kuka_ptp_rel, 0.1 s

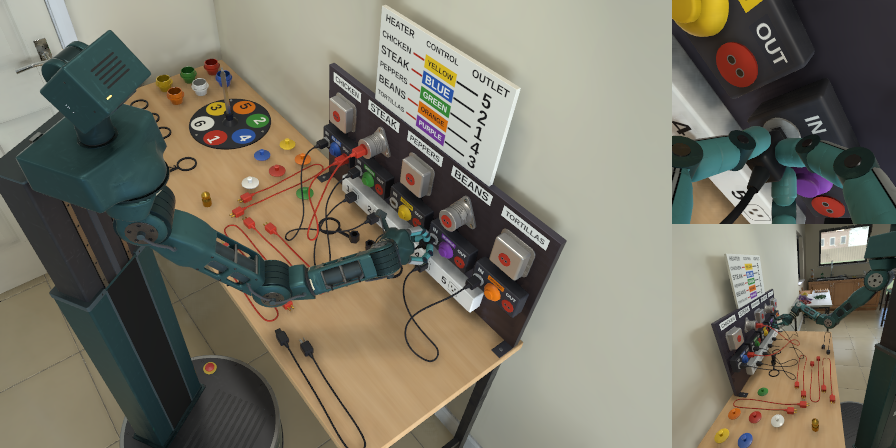R joints -28 36 75 51 -90 18, 560 426 194, 49 79 -38, 83 -29 47, 13, tips 0 -20 151, 2 1 149, -19 11 151. Torso joints 675. Base. Camera 705 -571 1308, -25 63 -73, 92 38 1

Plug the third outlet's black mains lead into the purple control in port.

PTP_REL {A1 0.06, A2 -0.18, A3 0.46, A4 0.04, A5 -0.18, A6 0.15}
GRIP(0.6)
SET_thumb({thumb_x 0.0, thumb_y 1.0, thumb_z -1.1})
SET_index({index_x -2.1, index_y -1.0, index_z -1.1})
SET_middle({middle_x 1.0, middle_y -0.5, middle_z -1.1})
